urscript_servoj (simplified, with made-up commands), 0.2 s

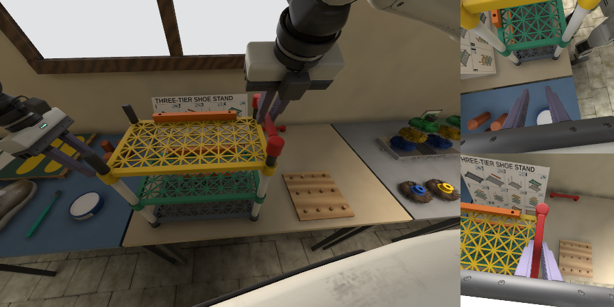R joints 116 45 -82 123 94 -101 88, 424 -181 378, 42 -8 -90, -20 -98 0, 17. L joints 71 46 -53 74 86 -105 -76, 529 303 219, -5 -26 -96, -98 20 0, 38. Torso joints 396. Base. Head -15 47. Camera 147 -20 585, 66 -18 -73, -26 -97 0
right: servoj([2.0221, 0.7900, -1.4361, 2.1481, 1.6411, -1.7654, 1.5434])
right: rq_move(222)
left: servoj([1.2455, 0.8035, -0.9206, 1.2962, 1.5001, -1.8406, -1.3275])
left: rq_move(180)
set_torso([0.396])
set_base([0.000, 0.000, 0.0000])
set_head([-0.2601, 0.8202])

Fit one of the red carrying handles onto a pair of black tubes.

right: rq_move(176)
set_base([0.000, 0.000, -0.0003])
